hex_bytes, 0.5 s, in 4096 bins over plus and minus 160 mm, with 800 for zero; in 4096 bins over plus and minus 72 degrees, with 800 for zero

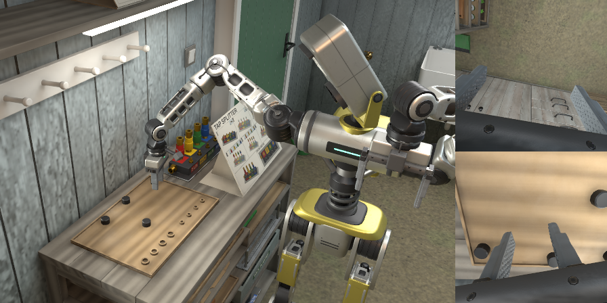R -192 934 1344, 0 100 0, -20 0 -98, 45. L 367 546 788, 0 100 0, 90 0 -44, 110. Base. Camera 1857, 3 51 86, 100 -6 0

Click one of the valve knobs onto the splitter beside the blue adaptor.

7FAD339978037F578C97A800800800800800800000800800800
